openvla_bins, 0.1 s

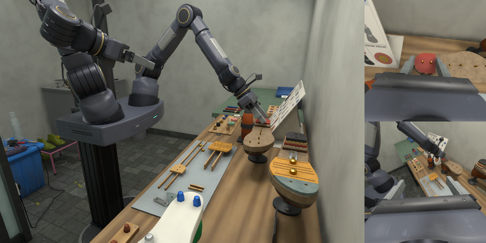R -129 -180 666, 68 17 71, 63 34 -69, 110. L 332 -15 899, 62 78 -3, -43 30 -85, 55. Base. Camera 1249, -2 -94 -33

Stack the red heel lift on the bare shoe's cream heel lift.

128 128 128 128 128 128 255 128 128 128 128 128 128 163 128 128 128
